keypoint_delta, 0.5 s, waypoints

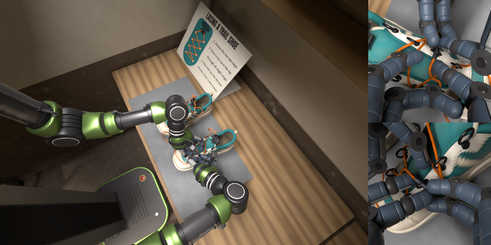R 69 714 160, -8 76 65, 96 23 -15, 0, tips 0 -4 129, 12 6 131, -12 2 130. L 54 700 188, 56 81 -17, -66 31 -69, 0, tips 0 10 146, 12 -16 147, -12 22 98. Base. Camera 800, 0 91 41, 100 0 0

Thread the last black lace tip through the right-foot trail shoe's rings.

R506505492496499501505502499t500506496i500493496m500496498 L500500500t500500500i500498500m500500500 B500500500
